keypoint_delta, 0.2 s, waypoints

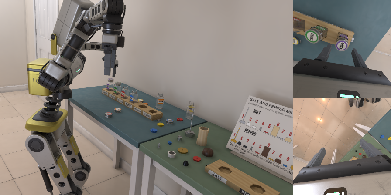R -111 203 904, 0 100 0, 0 0 100, 110. L -229 487 1938, 0 100 0, -72 0 70, 63. Base. Camera 644, 3 32 95, 100 -10 0

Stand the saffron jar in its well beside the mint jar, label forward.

R500500500 L500495500498500498502500502 B500500500
